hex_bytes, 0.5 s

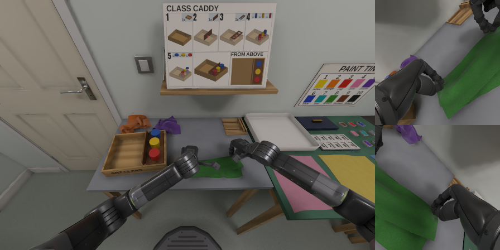R 237 587 385, -3 99 10, -26 -11 96, 0, tips 15 37 125, 23 48 125, 6 49 126, -10 43 56, -22 42 51. L 28 587 346, 1 99 11, -12 11 -99, 0, tips 14 -35 126, 24 -46 124, 8 -49 127, -10 -43 56, -22 -42 51. Base. Head 0 42. Camera 612, 0 70 72, 100 0 0

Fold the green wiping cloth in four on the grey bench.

7F699E8337F0815797FFF8008008008008008008008008008008008008008008007F37888157FF804780FFF800800800800800800800800800800800800800800800800800800800800
